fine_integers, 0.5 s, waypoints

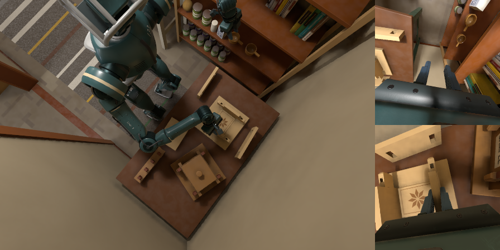R 578 -141 78, 49 -11 -86, -22 -98 0, 15. L 429 334 216, 33 9 -94, 18 97 15, 34. Base. Camera 474 -306 1152, -5 12 -99, 90 44 0
57783,-14054,7815,29591,-3265,7981,1547,42890,33434,21638,2932,27930,1766,3447,0,0,0

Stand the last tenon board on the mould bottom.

57783,-14054,7015,29717,-3187,8074,65,42849,33442,21698,2934,27929,1764,3447,-26,25,0
